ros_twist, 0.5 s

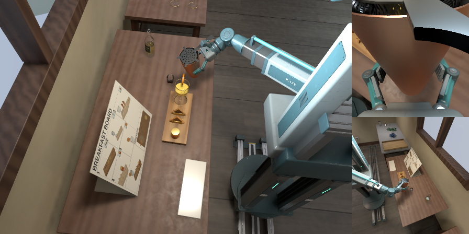R 311 579 992, -42 73 -54, 84 54 7, 78. Base. Camera -611 608 2046, 51 1 -86, 10 -99 4

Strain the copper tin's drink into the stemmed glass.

twist: {linear: {x: -0.040, y: 0.209, z: -0.017}, angular: {x: 0.12, y: 0.16, z: 0.19}}
gripper: {position: 0.047}
cmd_vel: {linear: {x: 0.000, y: 0.000}, angular: {z: 0.000}}
